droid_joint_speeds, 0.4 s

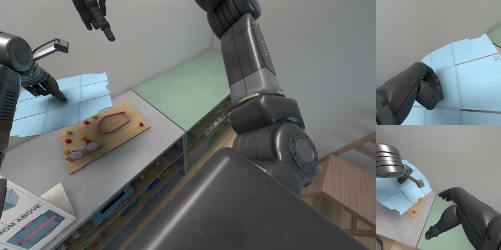R joints 119 37 -71 94 -96 104 -125, 461 -163 503, 0 0 -100, 100 0 0, 96, tips 15 -12 123, 21 106 124, 4 106 125, -13 107 122, -28 104 102. L joints 78 1 -46 70 27 -100 46, 607 14 303, 0 0 -100, -100 -8 0, 0, tips 17 -36 106, 19 -52 108, 7 -44 67, -10 -42 59, -22 -41 54. Torso joints 375. Base. Head -45 52. Camera 47 -53 601, 43 -44 -79, -71 -71 0

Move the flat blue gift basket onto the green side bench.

[0.00, 0.00, 0.00, 0.01, 0.00, 0.00, 0.00, 0.00, 0.000, 0.000, 0.000, 0.000, 0.000, 0.000, 0.000, 0.000, 0.000, 0.000, 0.000, 0.000, 0.000, 0.000, 0.000, 0.00, 0.00, 0.00, 0.01, 0.00, 0.00, 0.00, 1.00, 0.000, 0.000, 0.000, 0.000, 0.000, 0.000, 0.000, 0.000, 0.000, 0.000, 0.000, 0.000, 0.000, 0.000, 0.000, 0.000, 0.021, -0.256, 0.023, 0.00, 0.00]
